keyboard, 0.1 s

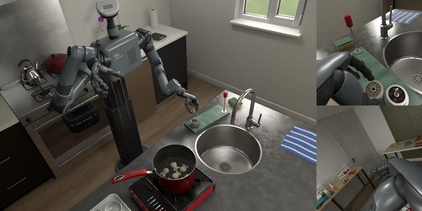R -243 515 824, 83 37 -40, -42 -5 -91, 96, tips 17 -13 122, 29 106 123, 6 107 125, -18 107 121. L 123 1077 1270, 6 90 -44, -96 -6 -27, 21, tips 16 -20 124, 26 -71 125, 6 -44 65, -13 -42 58. Base. Camera 2100, -7 62 78, 99 11 0

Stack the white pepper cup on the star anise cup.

L> d1 s4 x15
